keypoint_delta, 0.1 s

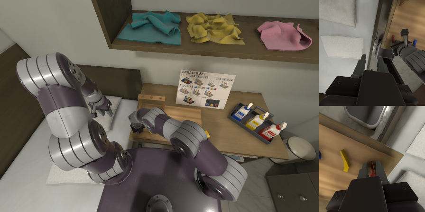R -147 882 348, 0 100 0, -88 0 -48, 26. L -309 628 358, 1 100 -1, 99 -1 -12, 36. Base. Camera 912, 0 84 55, 100 0 0

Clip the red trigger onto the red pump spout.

R501505500499500500499500500 L500500500 B500500500
